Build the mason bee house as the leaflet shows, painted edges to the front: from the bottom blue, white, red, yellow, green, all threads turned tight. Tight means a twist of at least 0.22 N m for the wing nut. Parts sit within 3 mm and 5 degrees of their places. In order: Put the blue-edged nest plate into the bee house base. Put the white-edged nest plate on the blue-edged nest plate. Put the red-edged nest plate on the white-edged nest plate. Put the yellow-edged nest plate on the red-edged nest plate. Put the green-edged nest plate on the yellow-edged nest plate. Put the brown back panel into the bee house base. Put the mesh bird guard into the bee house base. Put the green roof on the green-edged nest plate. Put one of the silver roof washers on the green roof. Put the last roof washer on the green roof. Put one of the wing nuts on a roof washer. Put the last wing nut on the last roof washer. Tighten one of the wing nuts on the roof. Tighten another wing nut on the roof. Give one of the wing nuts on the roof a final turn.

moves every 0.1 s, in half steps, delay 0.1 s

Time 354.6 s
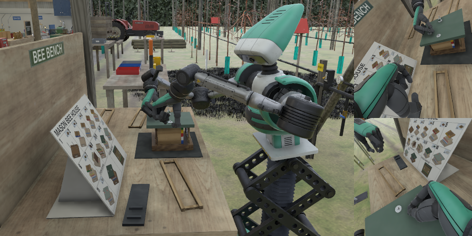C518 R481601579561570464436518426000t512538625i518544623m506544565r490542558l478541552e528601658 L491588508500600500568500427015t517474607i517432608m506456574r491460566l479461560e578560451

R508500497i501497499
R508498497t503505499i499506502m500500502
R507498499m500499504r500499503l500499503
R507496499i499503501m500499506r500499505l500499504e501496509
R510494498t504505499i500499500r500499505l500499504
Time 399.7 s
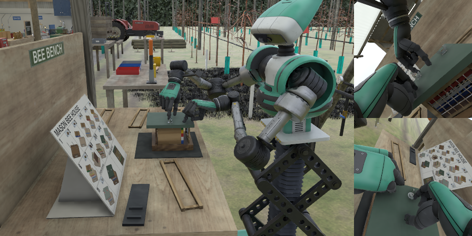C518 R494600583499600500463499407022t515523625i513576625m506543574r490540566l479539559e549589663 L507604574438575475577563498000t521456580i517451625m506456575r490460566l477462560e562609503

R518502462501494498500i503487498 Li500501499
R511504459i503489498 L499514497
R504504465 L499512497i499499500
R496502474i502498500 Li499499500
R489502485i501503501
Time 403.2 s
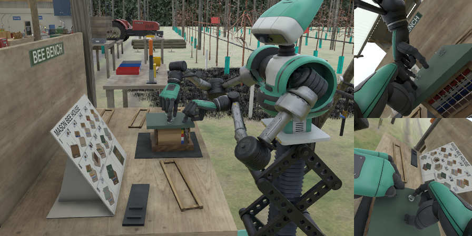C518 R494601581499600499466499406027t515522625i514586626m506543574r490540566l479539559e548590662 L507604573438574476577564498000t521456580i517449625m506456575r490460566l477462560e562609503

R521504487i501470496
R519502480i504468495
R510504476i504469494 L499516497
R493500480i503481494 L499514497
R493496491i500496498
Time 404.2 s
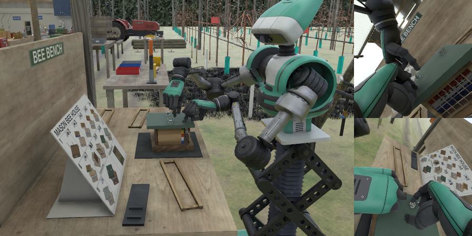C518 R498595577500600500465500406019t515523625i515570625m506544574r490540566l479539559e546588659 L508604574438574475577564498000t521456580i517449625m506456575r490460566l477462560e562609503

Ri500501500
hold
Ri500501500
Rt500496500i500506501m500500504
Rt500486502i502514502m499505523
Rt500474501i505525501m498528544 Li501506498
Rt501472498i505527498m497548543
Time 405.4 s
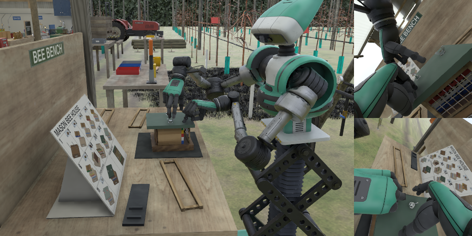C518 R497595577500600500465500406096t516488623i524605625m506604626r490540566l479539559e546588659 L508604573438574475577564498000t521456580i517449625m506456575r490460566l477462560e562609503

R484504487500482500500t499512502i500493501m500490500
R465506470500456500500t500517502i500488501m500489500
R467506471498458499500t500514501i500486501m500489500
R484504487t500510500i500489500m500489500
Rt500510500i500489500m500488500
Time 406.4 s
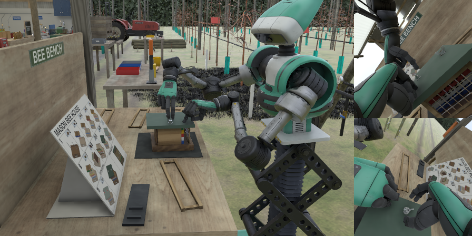C518 R492596572500600499488499401038t515520625i524574626m506573626r490540566l479539559e541586652 L507604573438574475577564498000t521456580i517449625m506456575r490460566l477462560e562609503

R498504499t500504500i500496500
R498518499502498501500t500504499i500496499m500496499
R497528501t500502500i500499500m500499500
R497528501t500501500
R498522499i500501500
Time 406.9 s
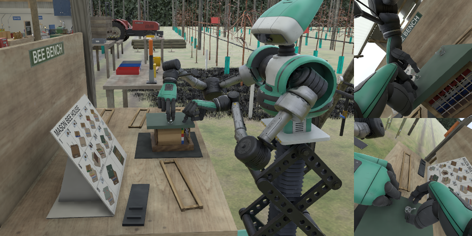C518 R492600572500600500489500401027t515526625i524568625m506568625r490540566l479539559e542588652 L507604573438574475577564498000t521456580i517449625m506456575r490460566l477462560e562609503

R498512499
hold
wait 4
R499498502
hold
hold
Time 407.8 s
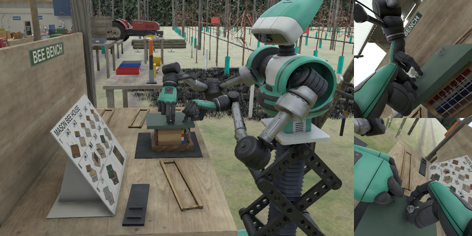C518 R492602572500600500489500401028t515525625i524568625m506568626r490540566l479539559e543588652 L508604573438574475577564498000t521456580i517449625m506456575r490460566l477462560e562609503

hold
Rt500504500i500497500m500496500
Rt500506500i500495500m500494500
Rt500506500m500494500
Rt500506500i500495500m500494500
Rt500505500i500495500m500494500
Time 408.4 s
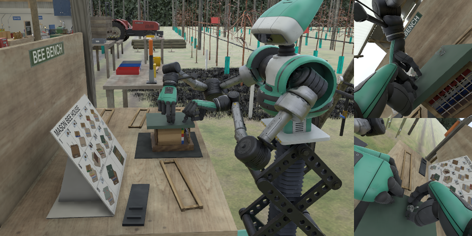C518 R492602572500600500489500401015t515532625i524563625m506562626r490540566l479539559e543588652 L508604573438574475577564498000t521456580i517449625m506456575r490460566l477462560e562609503

Rt500505500i500495500m500494500
Rt500506500i500495500m500499499
Rt500501500i500495500
Ri500495500
Rt500500499i500494500
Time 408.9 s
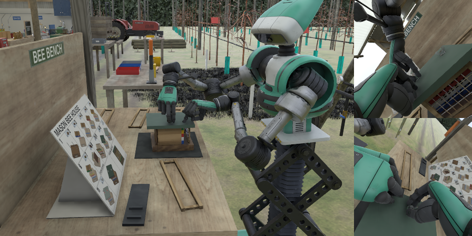C518 R492602572500600500489500401008t515535625i524555626m506561626r490540566l479539559e543588652 L508604573438574475577564498000t521456580i517449625m506456575r490460566l477462560e562609503

Rt500509498i499497499m500496499
Rt502523492i498492496m499490496r500500498l500500498
Rt504534484i497488493m499484492r500500497
Rt504536481i497487493m499482490l500500497
Ri497489494m499481489r500500497
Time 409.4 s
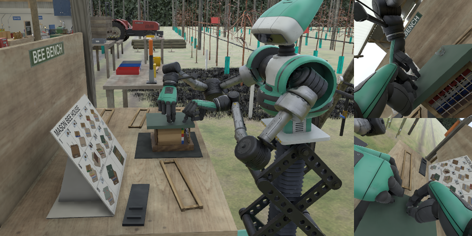C518 R492602573500600500489500401000t516539624i524549623m507560626r490540563l479539557e543588653 L508604573438574475577564498000t521456580i517449625m506456575r490460566l477462560e562609503

Rr500500497l501501498
Ri496490495m497480490l501501498
Rr500500497l500501498
hold
R499502497500502500500m494479489r500501497l500500498
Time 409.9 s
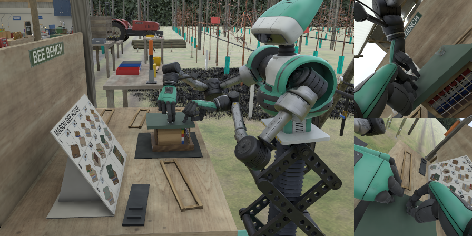C518 R492602573500600500489500401001t516539624i523549623m511560626r491540559l479540554e543588653 L508604573438574475577564498000t521456580i517449625m506456575r490460566l477462560e562609503

R499502497500514500500
R500502496501528498500t504534482r499501498l500501498
R498500495500536500500
R498502495500538500500
R497502497500538500500i497491495r500501499l500501499
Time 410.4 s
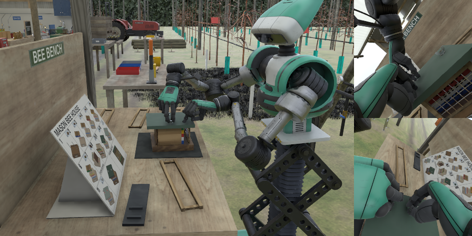C518 R493602572500600501466500406000t514540624i523549623m504560626r490541557l478541552e544590655 L508604573438574475577564498000t521456580i517449625m506456575r490460566l477462560e562609503

R495502496500538500500
R495502496500538500500
R495500496500538500500
R497500497500528500500
R496502498500520500500 L496516498
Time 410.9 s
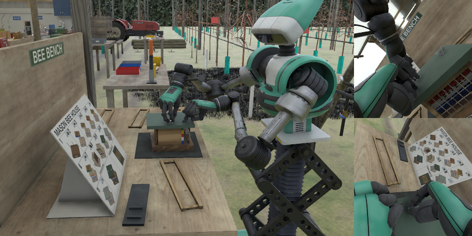C518 R493602572500600501439501421000t513540624i521549623m504561626r490542556l478542551e545591655 L508604573438574475577564498000t521456580i517449625m506456575r490460566l477462560e562609503

R496502498500516500500m501478488r500501500
R496500498500514500500
R496500498498512499500
R497502497500514500500
R497502497500522500500
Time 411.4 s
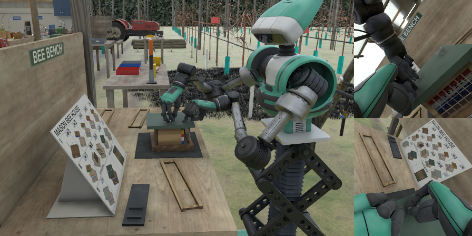C518 R493602572500600500429500429000t513540624i521549623m507561626r490543556l478542551e546591655 L508604573438574475577564498000t521456580i517449625m506456575r490460566l477462560e562609503

R497500497500530500500i500492497m498477487e497498497
R497500497500522500500
hold
Rt509534482i499495497m498476486
hold
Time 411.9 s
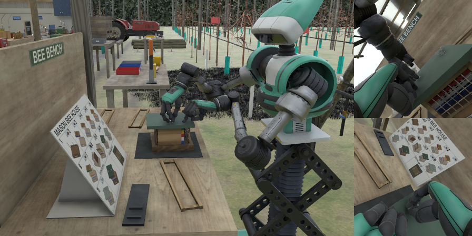C518 R493602571500600500420500440000t512540624i523547623m507561626r490543556l478542551e545591654 L507604573438574475577564498000t521456580i517449625m506456575r490460566l477462560e562609503

hold
R496502498500516500500
R494502498500532500500
R495502496501538498500
R495502496501538498500t511534482i498496498
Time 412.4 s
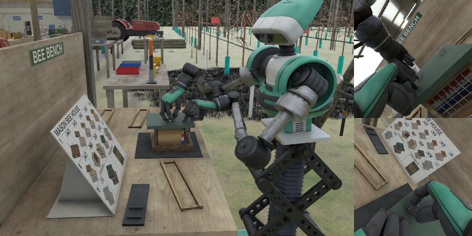C518 R493602571500600501411500455000t511540624i523547622m505562626r490543556l478542551e544591652 L508604573438574475577564498000t521456580i517449625m506456575r490460566l477462560e562609503

R494502498500538500500
R494502498500538500500
R494502498500538500500t512534482m500475485
R494502498500538500500
R494502498500540500500
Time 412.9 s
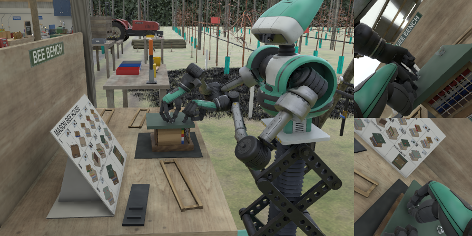C518 R492602571500600500401500487000t511540624i522547622m506562626r490543556l478542551e543592645 L508604573438574475577564498000t521456580i517449625m506456575r490460566l477462560e562609503

R495500496500540500500
R495500496500538500500
R494502498501536498500t513534482i500497499m499474484
R494500498501524498500
Rt514534482m499475485
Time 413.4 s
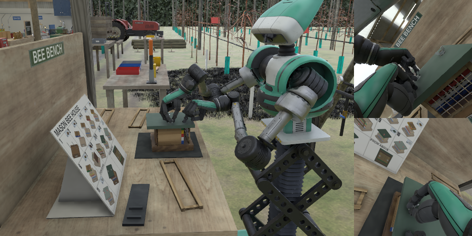C518 R492602570501600500401501517000t510540624i522547622m506562626r490543556l478542551e541592638 L508604573438574475577564498000t521456580i517449625m506456575r490460566l477462560e562609503

hold
hold
R496502498500512500500t515534482m499474485
R496500498500522500500e492488488
R494500498500526500500e478460501
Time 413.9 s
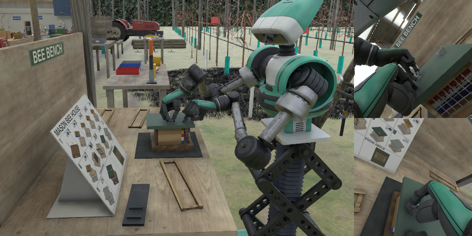C518 R492602570500600500403500524000t511540624i522547622m507563626r490543556l478542551e540591636 L507604573438574475577564498000t521456580i517449625m506456575r490460566l477462560e562609503

R494500498500526500500t516534481i499498499m498472483e469438513
R494500498500526500500e469432511
R494500500500526500500i499499500m498474485e474434504
R494500500499526497500e478438500
R493500501499528497500t519535481i500499500e481442494
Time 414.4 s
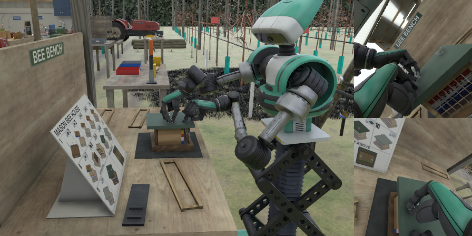C518 R491602570500600500411500545000t510540623i522547623m506563626r490543556l478542551e533575639 L508604573438574475577564498000t521456580i517449625m506456575r490460566l477462560e562609503

R493500501500528500500e484448491
R493500501500528500500e488452488
R492500503501528498500e489454485
R494500504501528498500e492460484
R497502501500498500500e501506503
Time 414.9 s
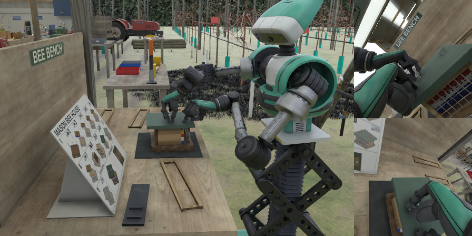C518 R491602570500600500423500564000t510540624i522546623m506563626r490543556l478542551e530563636 L508604573438574475577564498000t521456580i517449625m506456575r490460566l477462560e562609503

Rt520535480
R497500501
hold
hold
R496500500500490500500t514528486m500479489e500486511
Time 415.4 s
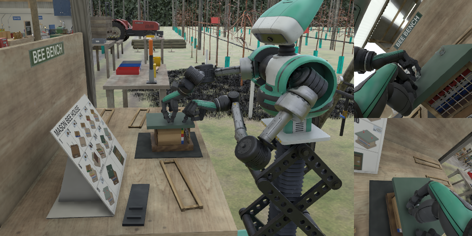C518 R491602570500600500419500559000t511540623i522547623m505563626r490543556l478542551e531565637 L507604573438574475577564498000t521456580i517449625m506456575r490460566l477462560e562609503

R496500498500480500500t507511497i500499500m500491497e500474522
R496500498500476500500t499500500i500500499m499500500e501468524
R496502498498476499500t499499500i500500499m498502500e502468527
R496502498499484497500t499499500i500501500m499503500
R498498499t500499499i500502500m500503500
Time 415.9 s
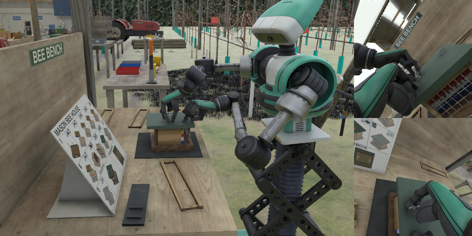C518 R491602570500600500409500542004t511537624i523549623m505564626r490543556l478542551e531558643 L507604573438574475577564498000t521456580i517449625m506456575r490460566l477462560e562609503

R498478499t501495500i500507501m500505500r500500501l500500501
R497462503500494500500t503487500i500516502m500509500r500497503l500498503e501464509
R496470514500462500500i501515502m501506500r500498506l501497504e511456546
R495488526500428500500t502493500i501511501m501502499r500500504l500499504e526484587 L498514499
R496498535500410500500t501498500m501498499r500500503l500500502e539512603
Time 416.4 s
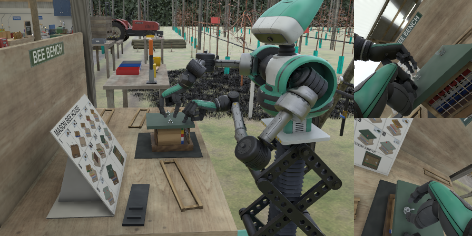C518 R490596572500600500401500516028t514525624i524566625m506572626r490541561l478540555e533552652 L508604573438574475577564498000t521456580i517449625m506456575r490460566l477462560e562609503

R495502537500406500500t501500500i500502500m500496500r500500502l500500502e547518600
R496500535498406499500i500501500e550514588
R497500533499406497500m500498500r500500502l500500502e546512571
R495502533498404499500r500500502e538512553
R492500534498404499500r500500502l501500502
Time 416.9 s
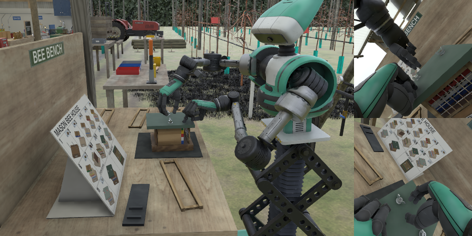C518 R490596582501600501425501434028t515525624i524568625m506568625r490541564l478540558e545556673 L508604573438574475577564498000t521456580i517449625m506456575r490460566l477462560e562610503

R494502534498406499500r500500502
R494500534498406499500
R495502533498406499500r500499501l500499501
R495500533500406500500
R495500533500404500500 Li501507497
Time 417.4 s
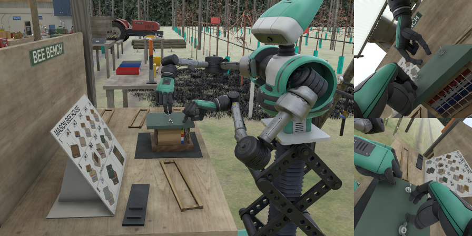C518 R489596591500600501502501400028t515525624i524568625m506568625r490540566l479539560e544561672 L507604573438574475577564498000t521456580i517449625m506456575r490460566l477462560e562609503

R495502533500404500500e464496446
R495502533501406498500e463482439
R495500533503408499500e462480434 Li501506498
R496502531502412501500e468484437
R495502526503424499500
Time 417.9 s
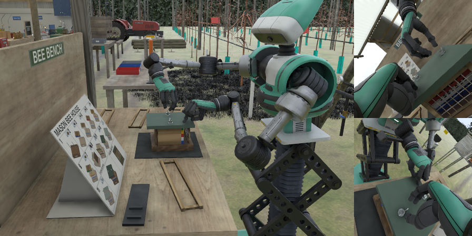C518 R488596599499600499577500436028t515525624i524568625m506568625r490540566l478539560e535558657 L507604573438574475577564498000t521456580i517449625m506456575r490460566l477462560e562609503

R497498516503454499500 Li501506498
R499502508
R498502504
hold
hold
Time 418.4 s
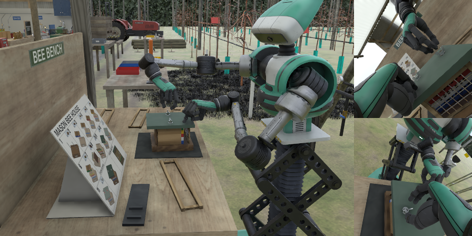C518 R488596602500600500588500453028t515525624i524568625m506568625r490540566l478539560e533557652 L507604573438574475577564498000t521456580i517449625m506456575r490460566l477462560e562609503

hold
R497508503500488500500e497492492
R497516507500478500500e496486490
R497520507500482500500e495488491
R497524503501490498500e499496493
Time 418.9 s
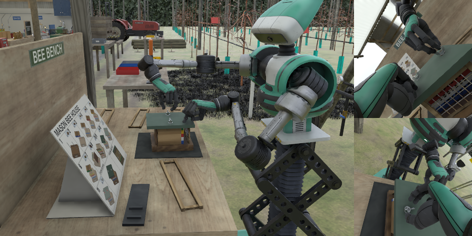C518 R488599603500600500593500463028t515525624i524568625m506568625r490540566l478539560e533555651 L507604573438574475577564498000t521456580i517449625m506456575r490460566l477462560e562609503

R497520501e500498496
R497516501500498500500e500498500
hold
hold
Li501506498
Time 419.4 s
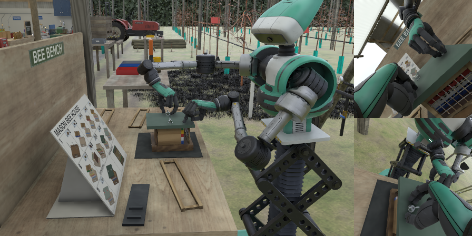C518 R488602603500600500594500465028t515525624i524568625m506568625r490540566l478539560e532555650 L507604573438574475577564498000t521456580i517449625m506456575r490460566l477462560e562609503

hold
R500502500t500502500i500497500m500497500
Rt500504500i500495500m500495500
Ri500495500
Rt500504500i500495500m500495500
Rt500504500i500495500m500495500
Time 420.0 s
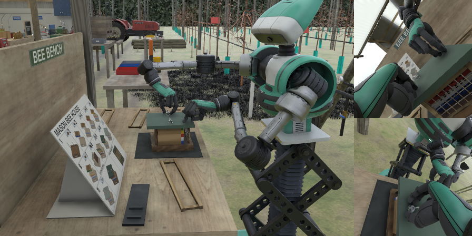C518 R488602603500600500594500465018t515529624i524562625m506563625r490540566l478539560e533555650 L507604573438574475577564498000t521456580i517449625m506456575r490460566l477462560e562609503

Ri500495500m500495500
Rt500504500i500495500m500498500
Rt500504500i500495500m500500499
Ri500494500 Li501505498
Rt500504500i500494500
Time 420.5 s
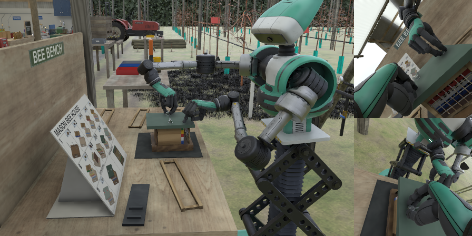C518 R488602603500600500594500465008t515534624i524555626m506561625r490540566l478539560e533555650 L507604573438574475577564498000t521456580i517449625m506456575r490460566l477462560e562609503

Rt501505499i499497499m500496499
Rt502513495i498495497m500491497r500500497l501500498
Rt502515494i498496496
Rt502515495i499495498m499490497r500500497l501501497
Rt502518493i499494498m499488495r500500497l501500497
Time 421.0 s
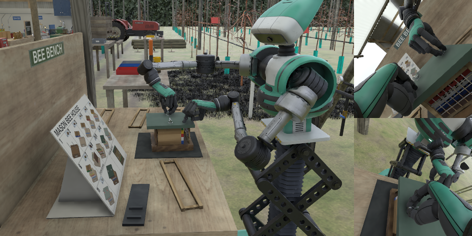C518 R488602603500600500594500465002t515537623i523549623m507560625r490540563l479539558e532555650 L507604573438574475577564498000t521456580i517450625m506456575r490460566l477462560e562609503

Rt502521491i499493497m499486494r500500497l501500497
Rt503525489i498492496m499485493r500500497l500500498
R497500501500504500500t503523491i498493497r500500497l500500498
R499500502500516500500m499486493l500500498
R500500500500528500500t503524490m499485493r500501497l500501498
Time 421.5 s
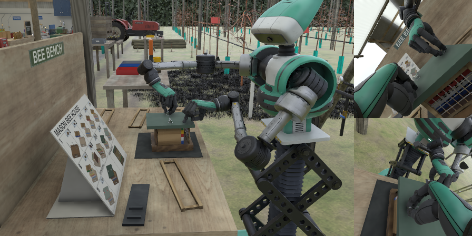C518 R488602603500600500592500460001t515538624i523548624m506560625r491540559l479539554e533555651 L507604573438574475577564498000t521456580i517450625m506456575r490460566l477462560e562609503

R500500500500534500500t504527487i497490495m499483492l500501498
R500500500500536500500t504531484i497489494m498482490
R500500500500538500500t505532484i497488494m498481490r499501499l500501499
R498500499500538500500
R496500498500536500500i496487493r499501499l500501499e515496530
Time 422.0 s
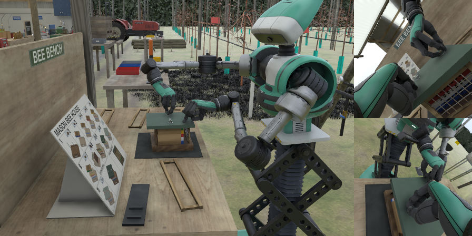C518 R488602603500600501574500432000t515539623i523549624m500557624r490541557l478541551e536557660 L508604573438574475577564498000t521456580i517449625m506456575r490460566l477462560e562609503

R496500498500536500500
R496500500499536502500t503530484r500502499
R496500500497536501500
R496500498498538499500
R494500498500538500500t503529485i493487493m505481490
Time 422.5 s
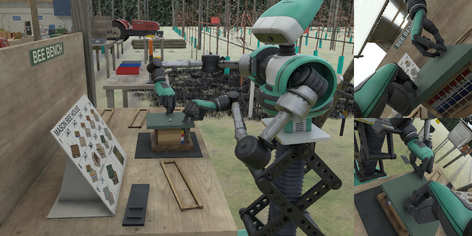C518 R489602602501600500547500412000t515540623i526548624m500558625r490543556l478541551e541557668 L507604573438574475577564498000t521456580i517449625m506456575r490460566l477462560e562609503

R494500498499536502500 Li501504498
R496500500499534502500i493485492
R496500500500522500500m501481490
Re506492507
hold
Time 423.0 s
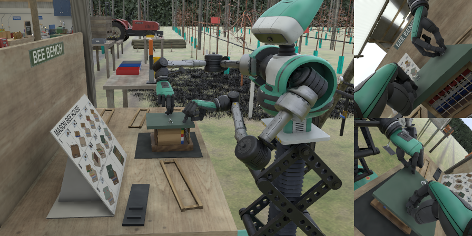C518 R488602602500600500526500403000t515539623i524548624m506560626r490543556l478541551e545556673 L507604573438574475577564498000t521456580i517449625m506456575r490460566l477462560e562609503

Rt502526487i495488493m499482490
R497500501500502500500t502529485i495486492m499480489
R497500501500514500500
R497500501500528500500t503530485 Li500504498
R498500499500536500500m498481490
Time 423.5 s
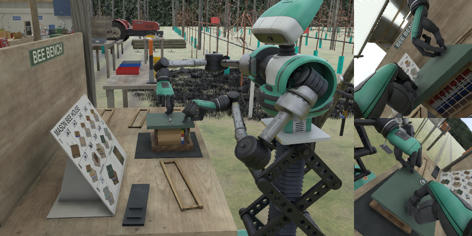C518 R489602602500600500516500401000t514539623i522548623m509560626r490543556l478541551e547556676 L507604573438574475577564498000t521456580i517449625m506456575r490460566l477462560e562609503

R498500499500538500500
R500500500500536500500i497488493
R500500500500536500500
R499500497501536498500t506528487i498492496m494481491
R499502497501536498500t507522490i497496498m494482492l500501500e515486515
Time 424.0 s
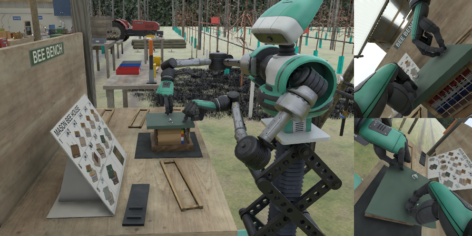C518 R489602602500600500482500402000t511539623i523544621m509562626r490543556l478541551e552555681 L507604573438574475577564498000t521456580i517449625m506456575r490460566l477462560e562609503

R499502497500536500500t508523490i497498499m496481491
R496502498500536500500t509526488i497495498m500479489
R496502500500536500500t510530485i498493496m500478488
R497502501500536500500t510531484i499492496m498477488
R498502499500536500500t511531484
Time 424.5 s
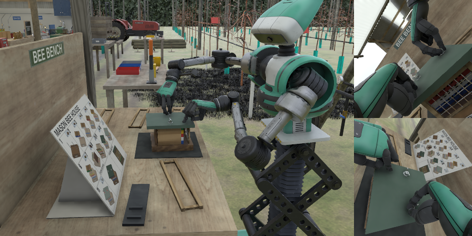C518 R489602601500600499451500413000t511539623i522545622m506562626r490543556l478542551e556552685 L508604573438574475577564498000t521456580i517449625m506456575r490460566l477462560e562609503

R497502501502534501500m499476487
R497502503500522500500
R497500503500510500500
Ri496491495
hold
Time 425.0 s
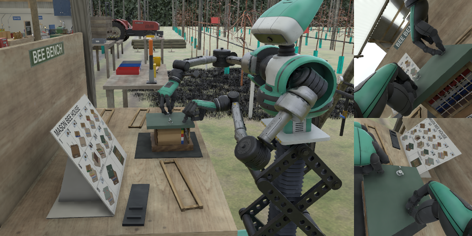C518 R489602601500600499437499422000t513539623i523546622m507561626r490543556l478542551e557552685 L507604573438574475577564498000t521456580i517449625m506456575r490460566l477462560e562610503

R497502501501502498500
R497502501501516498500 Li501505498
R498502499500530500500t511530484i497491495
R498502499500536500500
R498502499500536500500e497488497
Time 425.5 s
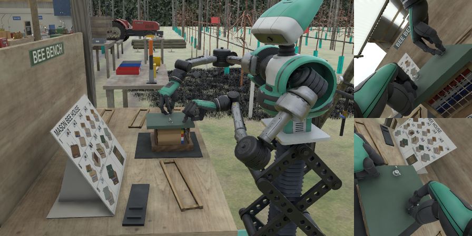C518 R489602601500600499424500435000t511539623i523544622m508562626r490543556l478542551e557551685 L507604573438574475577564498000t521456580i517449625m506456575r490460566l477462560e562609503

R498502499500536500500
R500502500501538498500t513531484i497493497m497476486
R500502500501538498500
R498502499500538500500
R500502500500538500500
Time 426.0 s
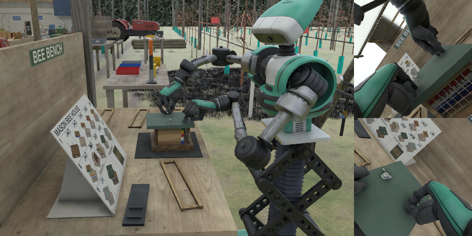C518 R489602600500600499407499463000t512539623i524544622m507562626r490543556l478542551e555550684 L507604573438574475577564498000t521456580i517449625m506456575r490460566l477462560e562609503

R500502500501538498500t514531483i496493495m498475485
R500502500501536498500
R500502500501536498500
R500500500501538498500
R501500498501536498500t514530484i497491495e479490478
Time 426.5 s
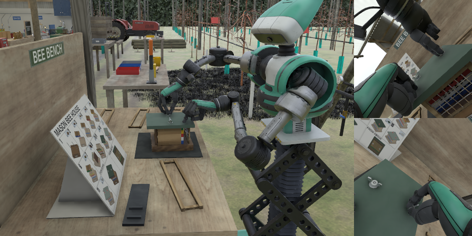C518 R489602600500600499400500496000t513540623i522547623m507562626r490543556l478542551e550549679 L507604573438574475577564498000t521456580i517449625m506456575r490460566l477462560e562609503

R502500501500522500500
R502500501
Ri501494498
hold
R501500503501504498500
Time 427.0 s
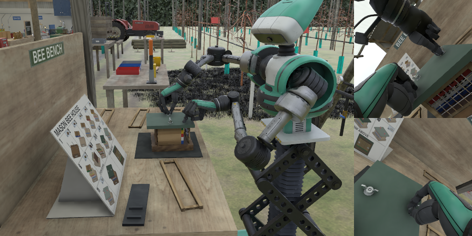C518 R489602600499600499400499505000t512539623i521547623m506562625r490543556l478542551e549548677 L507604574438574475577564498000t521456580i517450625m506456575r490460566l477462560e562609503

R500502500501516498500t515531484i499492496m498475485
R501502498501528498500
R501502498501534498500
R501502498501536498500
R500500500501538498500 Li500504498
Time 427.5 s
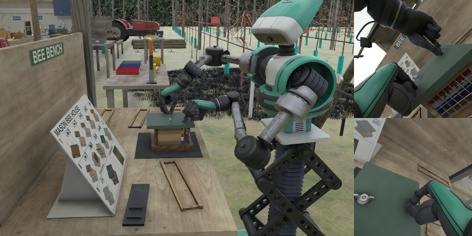C518 R488602600499600500404500529000t512539623i522546623m508562625r490543556l478542551e544548673 L507604574438574475577564498000t521456580i517450625m506456575r490460566l477462560e562609503

R500500500501536498500t517531483m496475486
R500502500501528498500
R501502498501520498500e488496482
R501500498500514500500
R500500500500514500500 Li500504499
